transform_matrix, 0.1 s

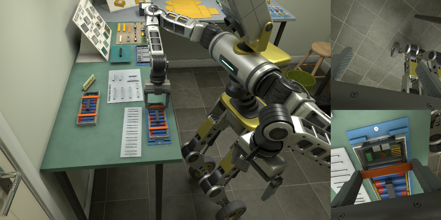R 341 -157 868, 10 17 -98, -95 30 -5, 85. L 300 400 1059, 0 0 -100, 6 -100 0, 110. Base. Camera 658 625 1623, -31 -66 -68, -92 40 2
right matrix: -0.285 -0.953 0.102 0.341 -0.940 0.299 0.167 -0.157 -0.189 -0.048 -0.981 0.868; gripper: 0.085
left matrix: 0.998 0.063 -0.003 0.300 0.063 -0.998 0.003 0.400 -0.002 -0.004 -1.000 1.059; gripper: 0.110
base: 0.000 0.000 0.000

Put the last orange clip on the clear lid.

right matrix: -0.285 -0.953 0.102 0.342 -0.939 0.299 0.167 -0.157 -0.190 -0.049 -0.981 0.865; gripper: 0.075
